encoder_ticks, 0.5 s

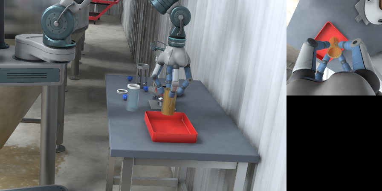R joints 67 -45 28 102 0 50 -7, 491 -303 134, 0 0 -100, 96 -26 0, 41, tips 0 -30 157, 30 0 158, 0 30 158, -30 0 157. Torso joints 586. Camera -151 -1603 577, 36 88 -31, 93 -35 10
2812,1538,2365,3213,2046,2616,1968,41,0,-30,157,30,0,158,0,30,158,-30,0,157,586

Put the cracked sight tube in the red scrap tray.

2809,1541,2418,3230,2047,2546,1969,27,0,-22,154,16,0,153,0,16,153,-16,0,152,586
